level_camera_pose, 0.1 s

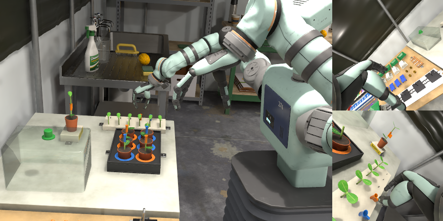R -66 623 1467, 0 100 0, -100 0 0, 9, tips 13 25 104, 13 55 106, 5 37 62. L 89 270 670, 0 100 0, 99 0 13, 81, tips 13 10 103, 18 -89 104, 3 -90 105. Base. Camera 704, 3 40 92, 100 -7 0
R483656617500600500400500500009t500500500i500500500m500500500 L522568417500600500599500513081t500500500i500500500m500500500 B500500500

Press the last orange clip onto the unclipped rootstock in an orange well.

R483657617500600500400500500009t500501500
